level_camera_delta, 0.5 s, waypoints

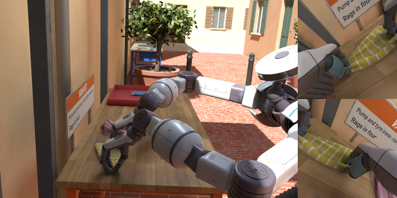R -104 590 1336, -4 100 0, -100 -4 1, 0, tips 22 52 151, 29 71 154, 6 72 153. L -114 589 1106, -5 100 0, 99 5 -10, 0, tips 22 -51 152, 30 -71 154, 6 -70 153. Base. Camera 1459, 1 26 97, 100 -4 0

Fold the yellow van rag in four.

R497485501500500500501t501509497i500492497m500498499 L498483500t501487495i500510496m500503499 B500500500
